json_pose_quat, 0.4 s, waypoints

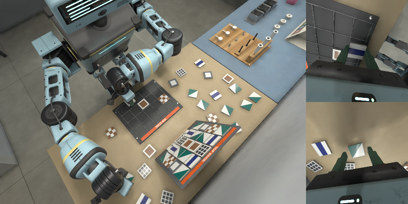R 699 -354 42, 0 0 -100, -95 -30 0, 62. L 412 -110 50, 0 1 -100, -100 -4 0, 47. Base. Camera 800 -210 774, -36 24 -90, 65 75 -7
{"right": {"position": [0.699, -0.354, 0.042], "rotation": [0.000, 0.807, -0.590, 0.000], "gripper": 0.062}, "left": {"position": [0.412, -0.110, 0.050], "rotation": [0.004, -0.722, 0.691, 0.001], "gripper": 0.047}, "base": [0.000, 0.000, 0.000]}

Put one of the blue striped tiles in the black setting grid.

{"right": {"position": [0.699, -0.353, 0.042]}, "left": {"position": [0.413, -0.116, 0.047], "rotation": [0.004, -0.712, 0.702, -0.004], "gripper": 0.042}}
